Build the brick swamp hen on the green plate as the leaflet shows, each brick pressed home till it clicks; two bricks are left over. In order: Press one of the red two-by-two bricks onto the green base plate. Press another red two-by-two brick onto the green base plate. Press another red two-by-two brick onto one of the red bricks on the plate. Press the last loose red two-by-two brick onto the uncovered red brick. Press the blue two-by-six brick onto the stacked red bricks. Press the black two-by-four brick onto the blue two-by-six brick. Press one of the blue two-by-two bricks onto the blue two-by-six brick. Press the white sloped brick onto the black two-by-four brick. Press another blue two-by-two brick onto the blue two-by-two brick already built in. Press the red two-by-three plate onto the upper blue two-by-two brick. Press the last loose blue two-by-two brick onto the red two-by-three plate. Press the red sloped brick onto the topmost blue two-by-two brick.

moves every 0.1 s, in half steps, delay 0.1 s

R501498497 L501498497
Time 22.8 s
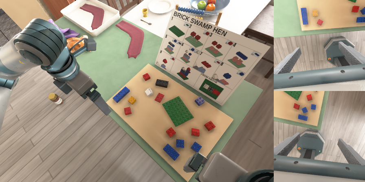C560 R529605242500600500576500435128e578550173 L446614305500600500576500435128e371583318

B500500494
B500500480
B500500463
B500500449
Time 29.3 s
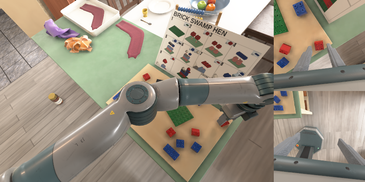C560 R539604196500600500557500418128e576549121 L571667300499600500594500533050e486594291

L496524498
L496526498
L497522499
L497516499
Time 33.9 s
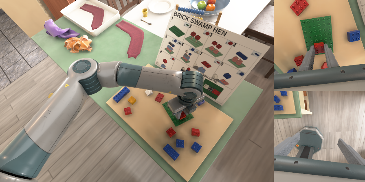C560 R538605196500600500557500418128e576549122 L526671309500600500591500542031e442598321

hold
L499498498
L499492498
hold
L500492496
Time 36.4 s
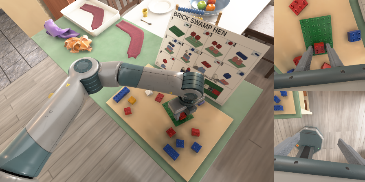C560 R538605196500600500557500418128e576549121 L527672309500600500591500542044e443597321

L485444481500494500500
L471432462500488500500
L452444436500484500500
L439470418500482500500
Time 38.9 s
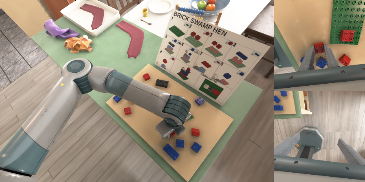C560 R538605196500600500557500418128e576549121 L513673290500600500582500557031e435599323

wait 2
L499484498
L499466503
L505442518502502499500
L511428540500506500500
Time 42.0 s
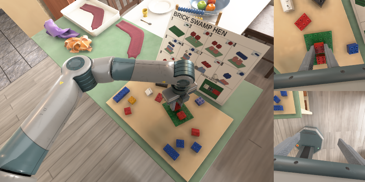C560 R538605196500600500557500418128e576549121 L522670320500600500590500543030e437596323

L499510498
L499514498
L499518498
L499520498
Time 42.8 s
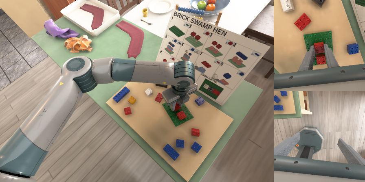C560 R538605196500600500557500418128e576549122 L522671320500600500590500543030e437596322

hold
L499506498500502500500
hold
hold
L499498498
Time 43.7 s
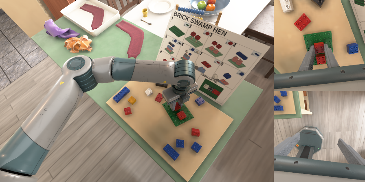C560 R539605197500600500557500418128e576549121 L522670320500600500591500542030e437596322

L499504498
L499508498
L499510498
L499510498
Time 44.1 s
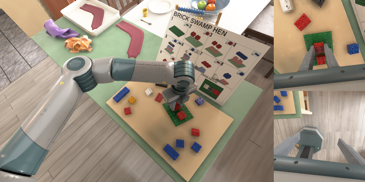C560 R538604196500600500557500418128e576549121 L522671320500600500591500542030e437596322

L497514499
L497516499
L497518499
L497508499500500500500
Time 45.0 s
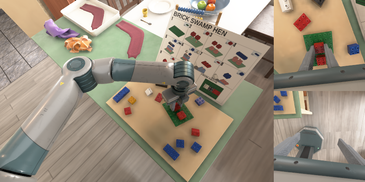C560 R539605196500600500557500418128e576549121 L522672320500600500591500542030e437597322

L499500498500500500520
hold
hold
hold
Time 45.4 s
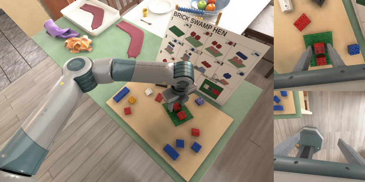C560 R538605197500600500557500418128e576549121 L522672320500600500591500542050e437597322

L499488498
L498474497
L485456498500502500500
L463440497500506500500
L434440497500508500500
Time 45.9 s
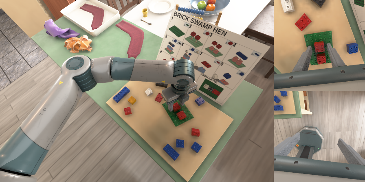C560 R539605197500600500557500418128e576549121 L521668320500600500591500542050e436595323

L407460495500510500500
L385484495500510500500
L378498494500512500500
L376506496498512501500e389494509
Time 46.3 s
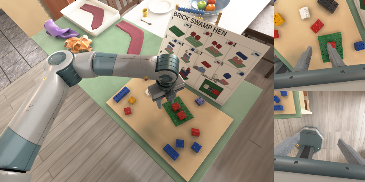C560 R538605196500600500557500418128e576549121 L506661319501600501593499536050e421592326

L376508496498512501500
L375508494499512503500
L377508493499512503500
L387510494498510501500
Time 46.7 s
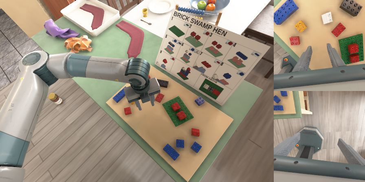C560 R538605197500600500557500418128e576549121 L484662319501600501596499529050e399591327

L400514495498510501500
L424516496
L447518495499506503500
L472514497
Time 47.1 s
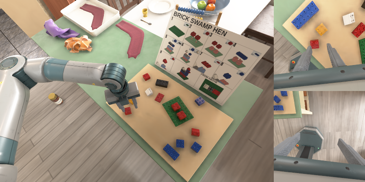C560 R538604197500600500557500418128e576549121 L465665318501600500597499523050e381590324

L488508496500502500500
hold
hold
L499496498
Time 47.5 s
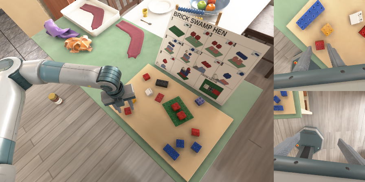C560 R538605197500600500557500418128e576549121 L462667318500600500598500522050e377591323

hold
hold
L502506499
L504516500
L504526500
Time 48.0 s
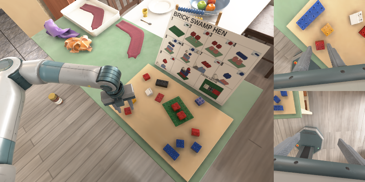C560 R538605197500600500557500418128e576549122 L462667318500600500598500522050e377591323

L502528499
L501524497
L499516498
L499508498
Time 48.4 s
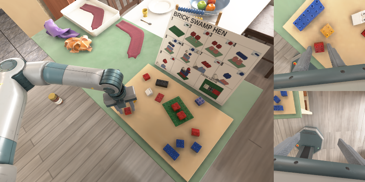C560 R538605197500600500557500418128e576549121 L463672318500600500598500522050e378592324

hold
hold
L501498497500502500460
L501498497500502500460
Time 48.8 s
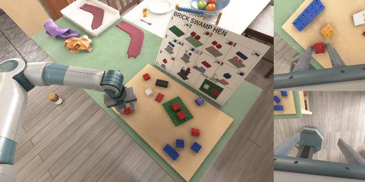C560 R538605197500600500557500418128e576549121 L462673318500600500598500522050e378593324

L501498497500500500461
hold
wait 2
L500482496
L504462495
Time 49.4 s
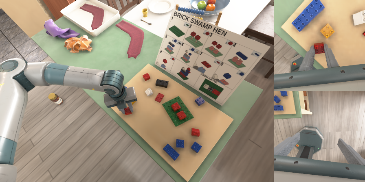C560 R538605197500600500557500418128e576549121 L463673318500600500598500521030e379593324

L526440493500498500500e529482508
L553432490501494502500e559482515
L589446486501490502500e596488520
L611468481500488500500
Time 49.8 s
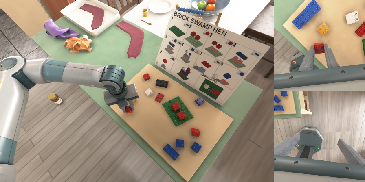C560 R538604197500600500557500418128e576549121 L467665318500600500597500523030e382590325

L625486480500488500500
L628494478502488499500
L628498478502488499500
L627498476502488499500
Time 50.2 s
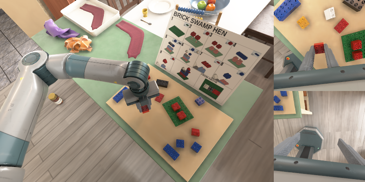C560 R539605197500600500557500418128e576549122 L488661315499600500595501530030e404591327

L626498479501488497500
L625500480501488497500
L614504482502490499500
L596508484502490499500
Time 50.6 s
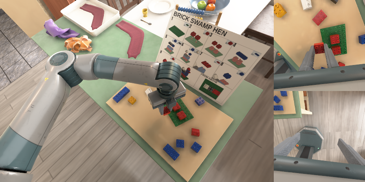C560 R538605197500600500557500418128e576549122 L511661311499600499593501537030e428592325

L568512488
L542514492502496496500
L518510495
hold
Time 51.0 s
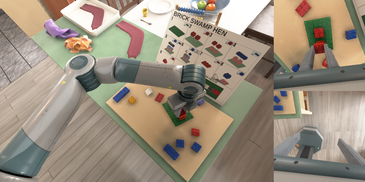C560 R539605196500600500557500418128e576549121 L526664309499600500591501542030e442594321

hold
L499500498
hold
hold
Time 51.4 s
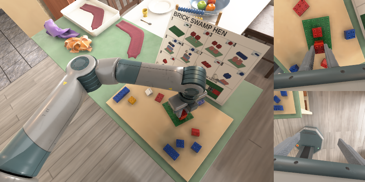C560 R538605196500600500557500418128e576549121 L527664309500600500591499542030e442594321

hold
L497500499
L497504499500498500500
L497508499
L497508499
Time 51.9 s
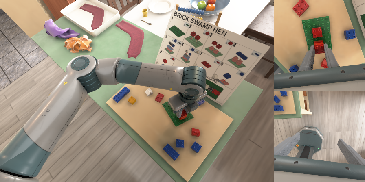C560 R538605196500600500557500418128e576549121 L527665309500600500591500542030e442595321

L499508498
L499508498
L499510498
L499514498
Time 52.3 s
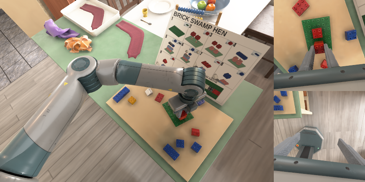C560 R538604196500600500557500418128e576549121 L527666309500600500590500543030e442595321

L499518498
L499516498
L497508499e506498498
L497502499
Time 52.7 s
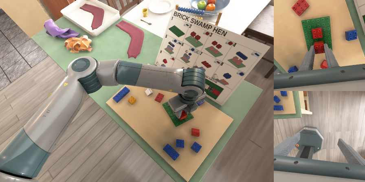C560 R538604196500600500557500418128e576549122 L527667309500600500590500543030e442596321

L497500499
hold
hold
L499498498
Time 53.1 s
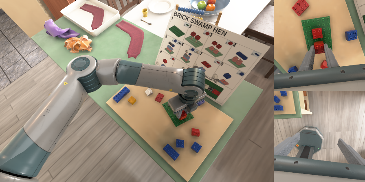C560 R539605196500600500557500418128e576549121 L527667309500600500590500543030e442595321

hold
hold
hold
L499498498500500500520
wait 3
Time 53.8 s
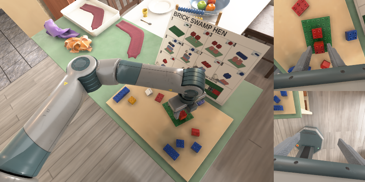C560 R538605196500600500557500418128e576549121 L527667309500600500590500543050e442595321

hold
L499486498
L497470499
L489448512
L478430528
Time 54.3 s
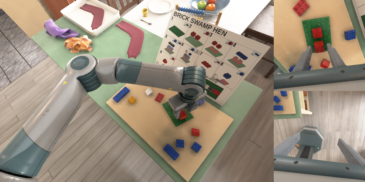C560 R539605196500600500557500418128e576549121 L526664309500600500590500543050e442594321

L460438556
L443464581
L433492597498498501500
L429506602
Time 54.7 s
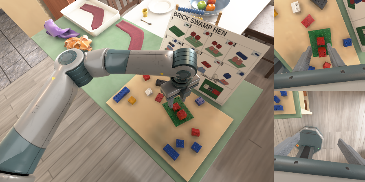C560 R538605196500600500557500418128e576549121 L519655320500600500590499543050e435589324

L429514602500498500500
L428516600503498501500
L428516600503498501500
L428518600
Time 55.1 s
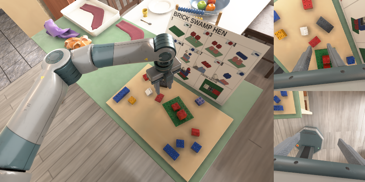C560 R538605197500600500557500418128e576549121 L506658339500600500590500544050e423590326

L430518599500498500500
L432520598
L438520589
L447522576503498501500
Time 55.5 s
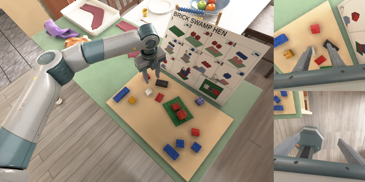C560 R538605197500600500557500418128e576549121 L494662357500600499589500545050e415591327

L460522553e496502500
L474520533
L488512515
L493506504
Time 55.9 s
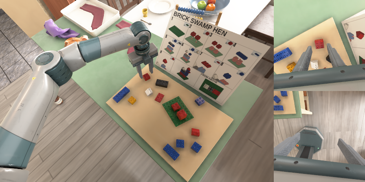C560 R538605197500600500557500418128e576549121 L487666367500600500589500545050e412592327

hold
L499498498
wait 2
L502504496
L503512498
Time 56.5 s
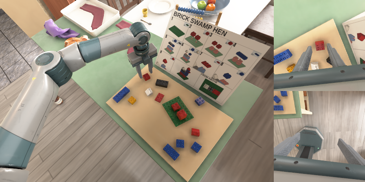C560 R538605197500600500557500418128e576549121 L487667368500600500589500545050e412592327

L503522498
L502526499
L501524497
L499518498
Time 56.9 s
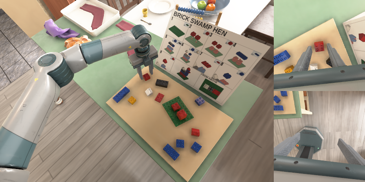C560 R538605197500600500557500418128e576549121 L487671368500600500589500545050e413594327

hold
hold
hold
L500498496500500500460
L500498496500500500460
